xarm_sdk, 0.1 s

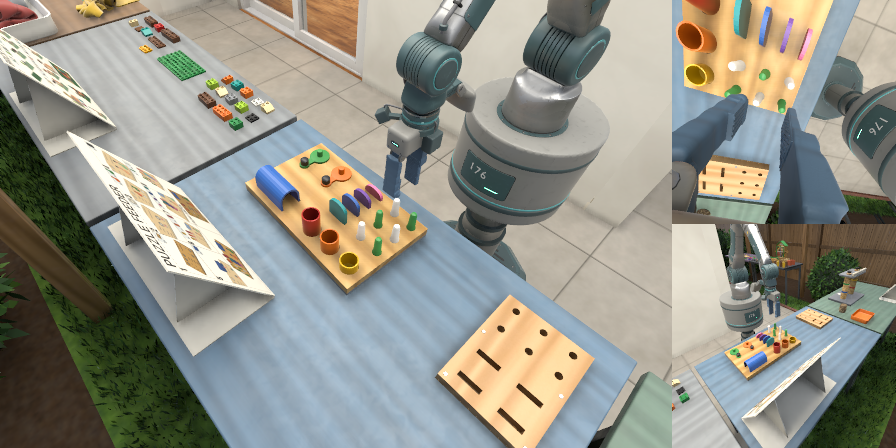R 457 -34 178, -5 2 -100, -100 -2 5, 45. Base. Camera 948 294 729, -42 -47 -78, -76 65 1
arm.set_servo_cartesian([457.3, -33.8, 178.0, 177.4, 1.2, -89.2])
arm.set_gripper_position(425)
base.move(0.0, 0.0, 0.0)

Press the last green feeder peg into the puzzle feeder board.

arm.set_servo_cartesian([463.6, -43.9, 199.9, 177.4, 1.2, -89.2])
base.move(-0.2, 0.0, 0.0)
